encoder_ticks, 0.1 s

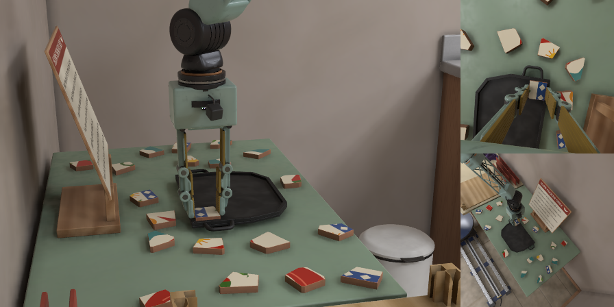R joints -10 48 92 0 40 39, 864 146 44, 0 0 -100, 49 87 0, 47. Torso joints 83. Base. Camera -115 918 539, 72 -62 -30, -65 -76 -1
1935,2591,3099,2046,2503,2496,47,83,0,0,2048

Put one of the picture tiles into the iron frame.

1935,2592,3099,2046,2503,2496,62,83,0,0,2048
